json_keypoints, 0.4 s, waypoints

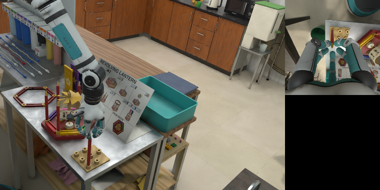R 339 -496 998, 0 0 -100, 81 59 0, 24, tips 0 -20 147, 19 -6 146, 12 16 147, -11 16 147, -19 -6 147. Base. Camera -258 -1159 1715, 70 51 -50, 65 -75 14
{"arm": {"points": [339.0, -495.9, 1118.1, 321.0, -508.4, 998.1, 356.3, -482.7, 998.0], "thumb": [0.0, -19.8, 146.6], "index": [19.4, -6.4, 146.3], "middle": [11.8, 16.1, 146.6], "ring": [-11.4, 16.0, 146.5], "little": [-18.8, -6.4, 146.5]}, "base": [0.0, 0.0, 0.000]}

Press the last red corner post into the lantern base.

{"arm": {"points": [338.7, -495.7, 1091.1, 324.7, -505.6, 971.1, 352.3, -485.5, 971.1], "thumb": [0.0, -14.6, 146.6], "index": [15.4, -5.4, 146.2], "middle": [8.8, 12.1, 146.6], "ring": [-8.4, 12.0, 146.5], "little": [-13.8, -4.4, 146.5]}}
